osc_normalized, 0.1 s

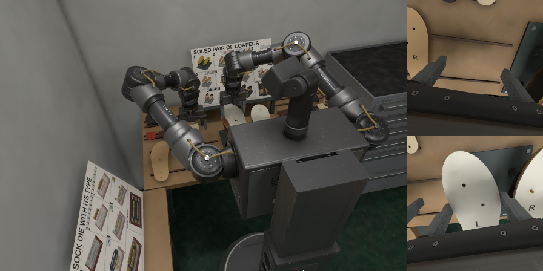R 516 60 193, 0 -1 -100, 10 -99 1, 90. L 514 256 139, 0 -1 -100, -12 -99 1, 104. Base. Camera -488 326 1057, 71 -8 -70, -18 -98 -7

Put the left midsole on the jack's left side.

[0.000, 0.000, 0.000, 0.000, 0.000, 0.000, -0.46, 0.001, 0.133, -0.053, 0.000, 0.000, 0.000, -0.89, 0.000, 0.000, 0.000]
